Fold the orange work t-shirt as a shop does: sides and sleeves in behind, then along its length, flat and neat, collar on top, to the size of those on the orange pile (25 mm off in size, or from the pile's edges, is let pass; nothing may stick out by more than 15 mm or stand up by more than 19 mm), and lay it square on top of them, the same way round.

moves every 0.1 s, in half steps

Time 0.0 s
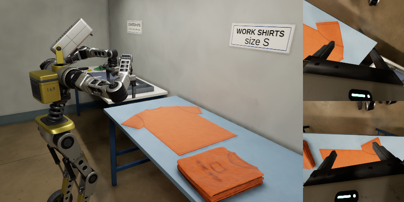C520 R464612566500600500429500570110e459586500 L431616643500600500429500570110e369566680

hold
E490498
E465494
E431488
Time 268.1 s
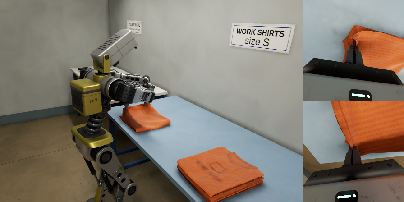C520 R453670651494599510550512414003e495618585 L490670672500600500551500414003e418608672

R499518502502500501500 L499518502
R498520503502500501500 L499520504498500499500
R498520503 L500522503
R498522503502500501500 L499522502498500499500
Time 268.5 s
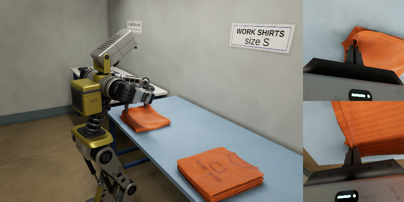C520 R452674652493599511550513415003e494620584 L490674673500600498551499414003e418610672

R498522503 L499522502498500499500
R498520503502500501500 L498522503497500498500
R498518503 L498520503
R499516502503500500500 L498516503
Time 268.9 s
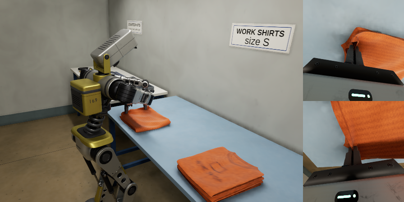C520 R452679653492599512550514415003e493622584 L489679674501600497551497414003e417612671

R499512502 L500512500
R499508502 L500508500
hold
R500500500
hold
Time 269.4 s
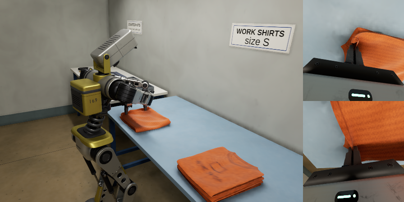C520 R452680653493599513550515415003e492623584 L489680674501600497551497414003e417613671

R500500500500500500525 L500500500498500499525
R500500500
R501498498
R500498500500500503500 L499500502503500500500
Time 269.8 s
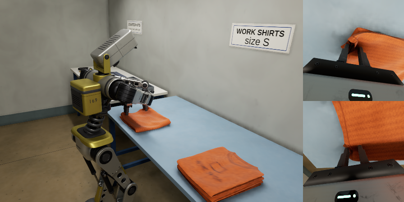C520 R452680653492599513550515415028e493623583 L489680674502600496550496414028e417613671

R499502504503500502500 L496500505506500502500
R497504508505500504500 L496502509506500505500
R494504508505500504500 L496504509505500504500
R496504509505500504500 L494504508506500502500
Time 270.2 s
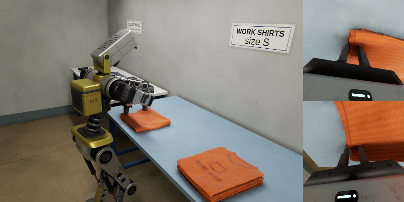C520 R451681654490598516550519415028e493623583 L488681676500600501551501414028e418613671

R494502508505500504500 L494504508508500503500
R495502506505500504500 L496502509506500505500
R495502506506500502500 L496502509506500505500
R496502509506500502500 L496502509506500505500
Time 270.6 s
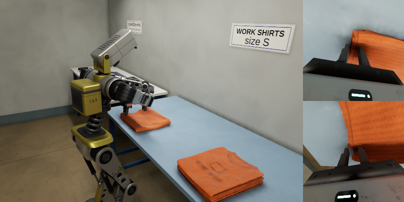C520 R450681656488597520549524416028e493624583 L487681678497600506550507414028e418613671

R493502510505500504500 L496502509505500504500e504490501
R493500510505500504500 L496500509505500504500
R495500511505500504500 L495500511506500502500
R495500511506500505500 L493502510506500502500
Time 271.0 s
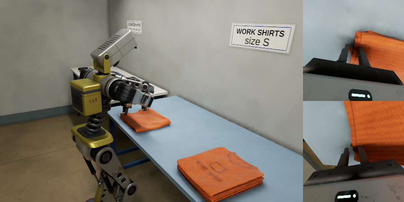C520 R449681658485596524549528417028e492625583 L486682680495599510550512414028e419611671

R495500511508500503500 L492502511505500504500
R492500511506500502500 L493500513505500504500
R491500513505500504500 L493500513503500502500
R491500513506500505500 L493500513503500502500
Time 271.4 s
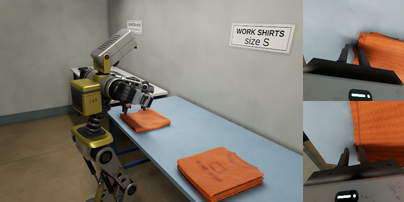C520 R447681661483594528548533419028e492625582 L485682682493599513550515415028e419611671

R492500511506500505500 L493500513505500504500
R493500513506500505500 L495500511505500504500
R493500513505500504500 L495500511505500504500
R493500510506500502500 L495500511506500502500
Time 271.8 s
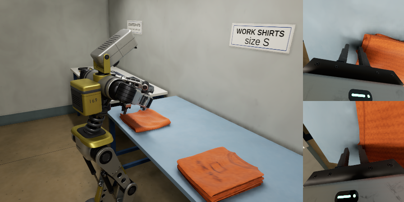C520 R445681663480593532547538420028e491626582 L483682685490598517550520415028e419611671

R494498508508500503500 L496500509504500501500
R496498505506500505500 L494500508503500502500
R498498503505500504500 L495500506505500504500
R499498502503500502500 L496498505
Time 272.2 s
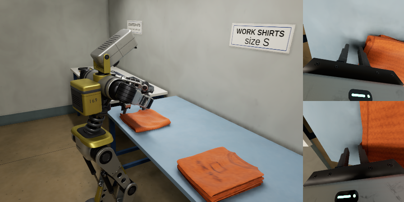C520 R445681664478591536546543422028e492627582 L482682686488597520549523416028e419610671

R500496500502498501500 L496496505500498500500
R498490499501498498500 L496490505
R498484499500498497500 L496486505498498499500
R500480497 L496482502497498498500
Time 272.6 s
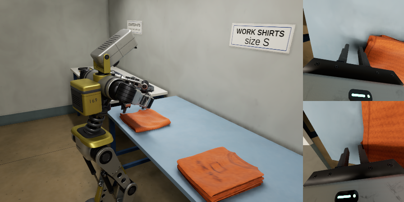C520 R444678664478591536547542423028e492626582 L481679688489598519551522417028e418609672

R500478497498498499500 L494480501
R498480496498498499500 L494478501498498499500
R498480496498498499500 L497478500500496497500
R499480494496494495500 L497480500498494496500
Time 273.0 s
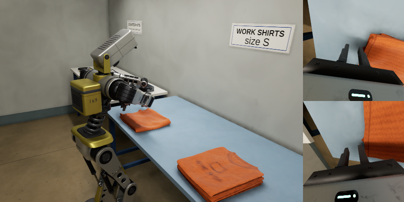C520 R444674663479591535549541423028e493624582 L481675688490598518553520418028e415608673

R500482490493490493500 L497482498495490496500
R501484486491488491500 L496484495494488495500
R505484479490486490500 L496484492494486495500
R507484470490486490500 L494482491494486495500
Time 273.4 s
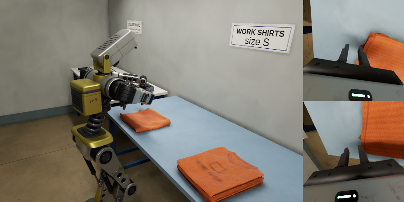C520 R445670659482595527559532426028e493621584 L480671686492599513561515422028e413606674

R507484466491486489500 L493482490494486495500
R509486460488486489500 L494484488496486495500
R511486454488488489500 L495484486495486494500
R512484449490488490500 L494484484494486495500
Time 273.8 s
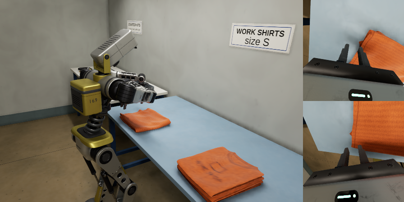C520 R447666650488598518569521430028e497618584 L478667684496600508570509429028e409606675

R513486448490486490500 L494484481494488495500
R513486445490486490500 L494482481494488495500
R513486441490486490500 L492484480494486495500
R510488455493490493500 L496488485495490496500
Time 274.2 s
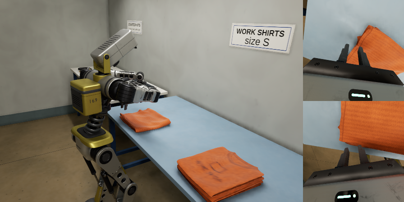C520 R449663638494599510577512437028e503616581 L477663679499600503577503436028e406605676

R504494481495496496500 L497494493498496499500
hold
hold
hold
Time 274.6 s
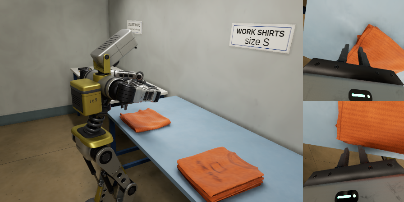C520 R450663637494599509577510437028e504615581 L477663679499600503577503436028e405605676

B500500497
B500500488
B500500475
R503500500 L503500500 B500500463
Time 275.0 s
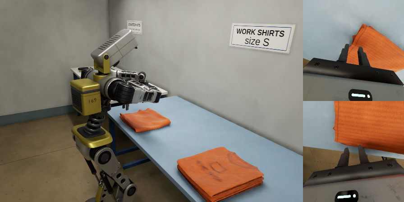C520 R454663635495599509574510433028e505615578 L483663676499600503574503432028e410605676

B500500453
L501500498 B500500444
L501500498 B500500436
R501500498 B500500429
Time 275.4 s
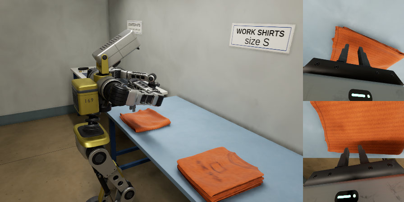C520 R468663628497599510561510421028e508615564 L504663663499600503560503420028e431605676

B500500425
L501500498 B500500424
B500500425
R500500500 L500500500 B500500427
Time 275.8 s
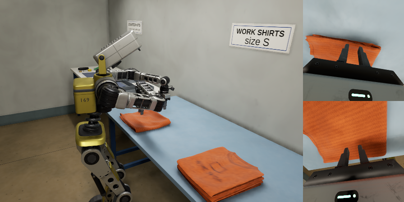C520 R484663615499599510541510409028e508615544 L528663641500600503540503409028e459605671

B500500430
B500500436
B500500445
L500500502 B500500455
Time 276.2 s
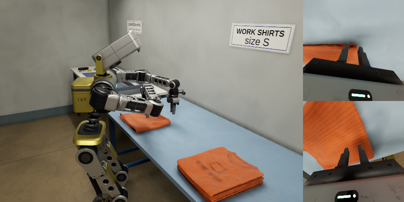C520 R495663602501599511524510403028e505615527 L542663619500600503523503403028e482605661

B500500465
R500500502 L498500502 B500500476
L498500502 B500500488
R498500502
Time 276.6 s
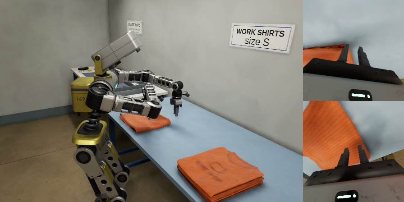C520 R498663598501599510517510402028e502615521 L546663612501600503517503401028e490605657

L500500502
hold
hold
R496504494500496500516 L496504500500496500516
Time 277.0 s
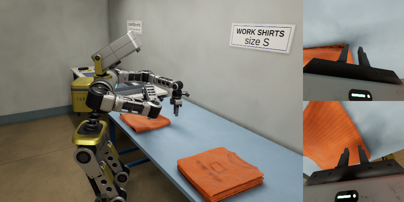C520 R497663598501599510518510402030e502615521 L546663613501600503517503402028e489605657

R489510489500492500500 L490508499502492502500
R487514485500490502500 L486512499502488502500
R485514483500486502500 L482514500502488502500
R482516481500484502500 L480516500502486502500
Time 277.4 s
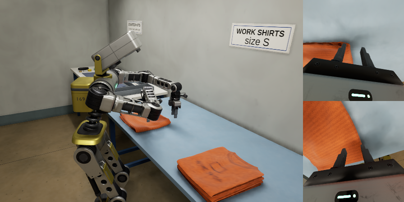C520 R494666595500599511527510404044e503617518 L542666613499600505526505403044e489606657

R480518480500486502500 L480516500504484502500
R480518480498484502500 L480518500504484502500
R480518480498484502500 L480518500502484502500
R480518480500484502500 L480518498502482502500
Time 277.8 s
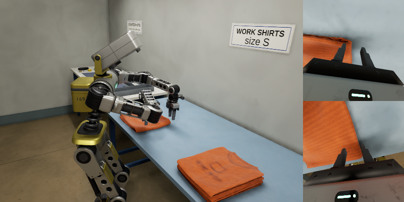C520 R490670590497599510538510408044e503619514 L538670612497600507538507408044e487608658

R480516480500484500500 L480518498504484502500
R482516479500486500500 L480516500504486502500
R484516481500486502500 L482514500502486502500
R487512485500488502500 L486514499502488502500
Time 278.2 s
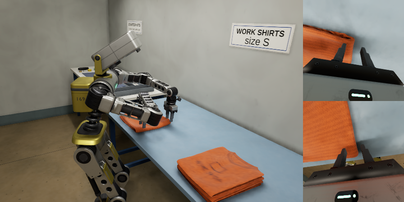C520 R486673586495599510548511413044e503621510 L534673612495600509548510413044e486609659

R489510489498490502500 L488512499502490502500
R493506493 L492506499
hold
hold
hold
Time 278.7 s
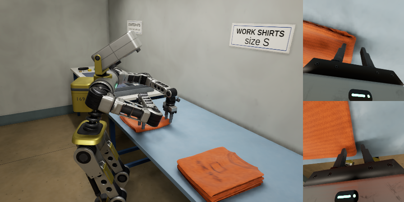C520 R485674585494599509550510414044e503622509 L532674612494599509550511414044e486610659

R502504500 L500504500
R502508500 L500508500
R500512500 L500512498
R500514500 L500512498
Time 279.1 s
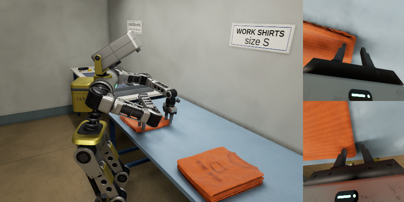C520 R485676585494599509550510414044e503622509 L532676612494599509550511414044e486611659

R502514498 L500514498
R502516498 L500516498
R500516498 L500516498
R500516498 L500516500
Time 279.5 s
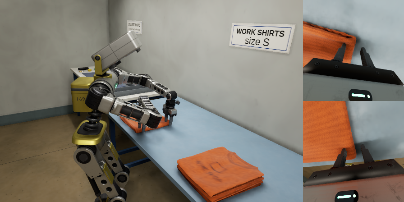C520 R485680584494599509550510414044e502624509 L532680611494599509550511414044e486612658

R500514498502500498500 L500514500
R500514500 L498512500
R500512500 L498512498
R502510498 L500510498498500498500
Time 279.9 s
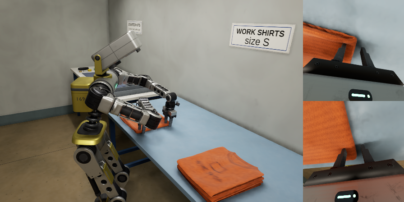C520 R485682584495599510550511414044e502625508 L532682611495599509550511414044e486613658

R502506498 L500506500
L500502502500500500500
hold
hold
hold
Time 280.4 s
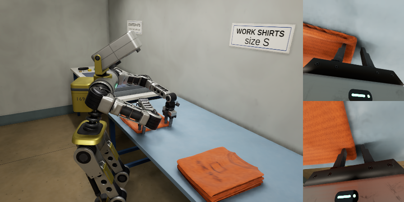C520 R485683584495599510550511414044e501625508 L532683611495599509550510414044e486614658

R500504500 L500502500
R500506500 L500504500
R500506502 L500506500
R500506502 L500508500
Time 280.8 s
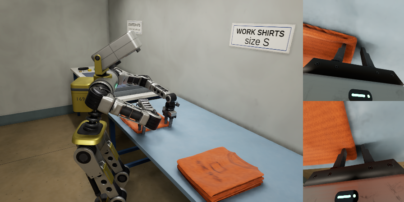C520 R485683584495599510550511414044e501626508 L532683611495599509550510414044e486614658

R500506500 L500508500
R500506500 L500506500
hold
hold
R500506500 L500506502
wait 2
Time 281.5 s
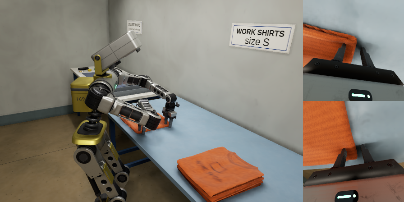C520 R485684584495599510550511414044e501626508 L532684611495599509550510414044e486614657

R500504500498500500497 L498504502500500500497
R498504502
R498506502498500500497 L497504506
R496504504 L497504506
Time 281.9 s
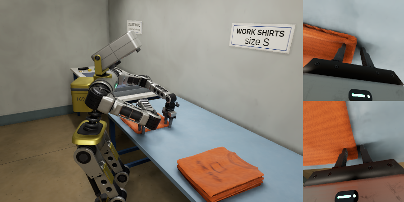C520 R485684585495599510550511414038e501626508 L532684612495599509550511414043e486614658

R496504504498500500497 L497504506498500500497
R496504504 L497504506498500500497
R496504504500500500497 L497504506500500500497
R497504506 L497504506500500500497
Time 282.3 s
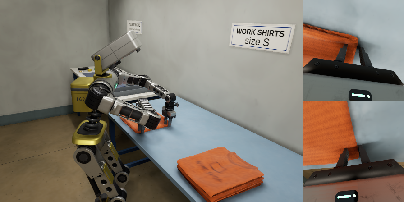C520 R484684586495599510550511414032e501626509 L531684613495599509550510414037e485614659

R496504504498500500497 L497504506500500500497
R496504504 L495504506500500500497
R497504506500500500497 L495504508500500500497
R497504506 L497504508498500500497
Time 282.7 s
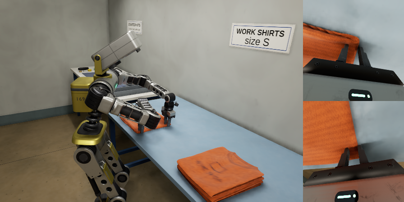C520 R484684587495599510550511414026e501626511 L530684614495599509550510414030e484614660

R497506506500500500497 L497504506498500500497
R497506506 L497504506500500502497
R496504504498500500497 L497504506500500502497
L496504504500500500497
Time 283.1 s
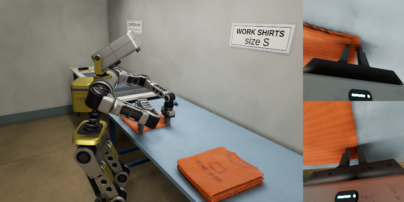C520 R483684588495599510550511414021e500626512 L530684615495599509550510414024e483614660

R498506502500500500497
L498506502500500500497
R500506500500500500497
L500506502500500500497
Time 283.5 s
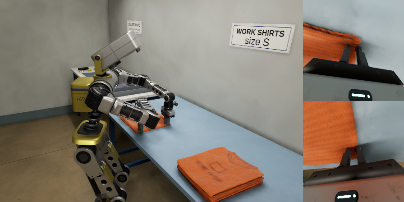C520 R483684588495599510550511414019e500626512 L530684615495599509550510414021e483614661

hold
L500506500500500500497
R500506500498500500497
hold
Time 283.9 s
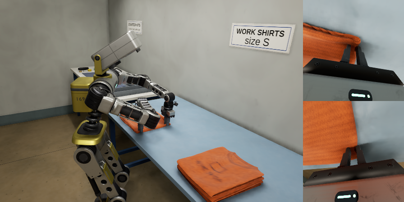C520 R483684588495599510550511414018e500626512 L530684615495599509551510414018e483614661

R498506500500500500491 L498506502498500502491
R498506500500500500491 L498506502498500502491
R500506500498500500495 L498506502500500500494
R500506500498500500495 L498506502500500500494
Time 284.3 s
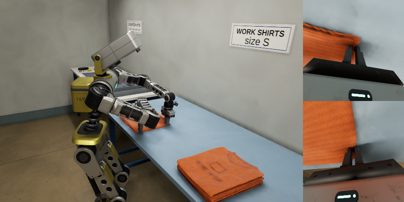C520 R483684588495599509550511414004e500626512 L530684615495600508551510414006e483614661

hold
hold
hold
R500506500500500500490 L498506502500500500490
hold
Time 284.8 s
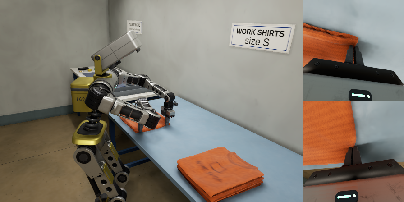C520 R483684588495599510550511414003e500626512 L530684615495600508551509414004e483614661

hold
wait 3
R500500500 L498500502
R500496500498500500500 L500494502
R500490500 L500488502
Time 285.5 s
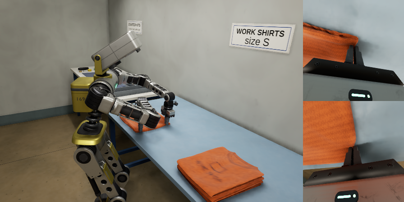C520 R483683588495600509550510414003e500626512 L530683615495600508551510414004e483614661

R500484500498500500500 L500484502
R500482500 L500482500498500498500
R500482500498500498500 L502482500
R500482500 L502482500
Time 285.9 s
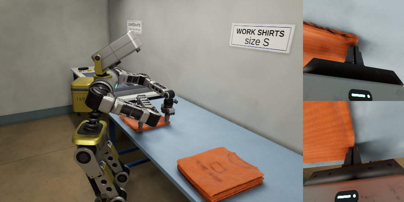C520 R483679588496600508550508414003e501624513 L530679615496600507551508414004e482612662

R500482500498500500500 L500482500
R500484500498500500500 L500484498
R500488500 L500488498498500500500
R500494500498500500500 L500494500
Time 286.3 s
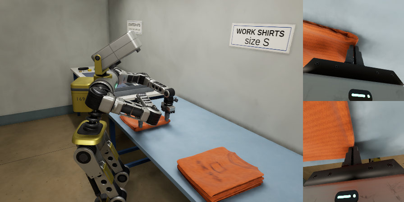C520 R483676588496600506550508414003e502622514 L530676615496600507551508414004e482611662

hold
hold
hold
R500490498 L500490500500500498500
R500480498500500498500 L500480500
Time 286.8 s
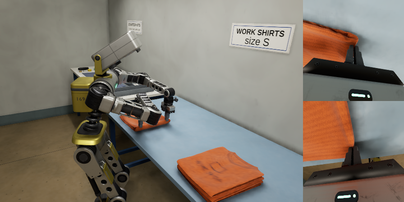C520 R483675588496600506550507414003e502622514 L530675615496600506551507414004e482610663

R502476500 L500474500500500498500
R502474500 L500474498
R500472500 L502474498
R500472500 L502472498
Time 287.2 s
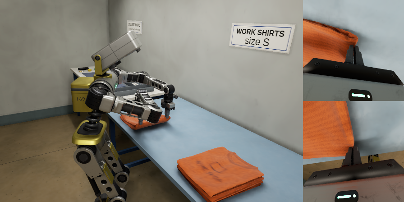C520 R483669588497600506550507414003e503619515 L530669615497600506551507414004e482608664

R502468500 L502468498
R502466498 L502466500498500500500
R500466498498500498500 L502464498
R502464498 L502464498
